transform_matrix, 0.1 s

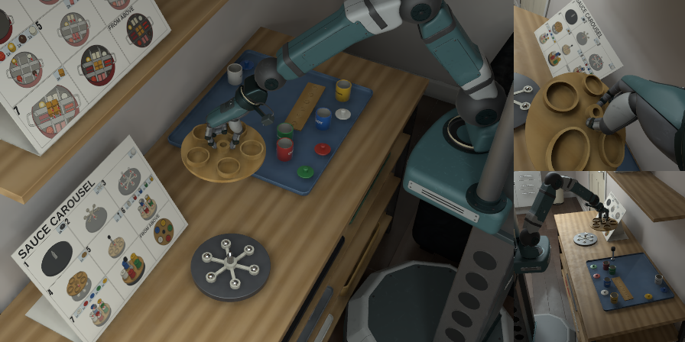R 531 386 246, 0 0 -100, 78 62 0, 15, tips 16 26 124, 15 68 125, 7 45 63. Base. Camera -294 1330 1473, 42 -55 -73, -79 -61 0
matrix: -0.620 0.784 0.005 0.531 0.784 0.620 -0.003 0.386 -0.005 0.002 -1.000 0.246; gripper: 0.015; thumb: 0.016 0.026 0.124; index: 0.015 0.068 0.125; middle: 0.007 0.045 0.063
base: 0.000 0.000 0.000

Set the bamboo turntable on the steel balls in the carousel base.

matrix: -0.686 0.727 0.005 0.494 0.727 0.686 -0.003 0.428 -0.006 0.001 -1.000 0.240; gripper: 0.000; thumb: 0.018 0.051 0.116; index: 0.019 0.045 0.117
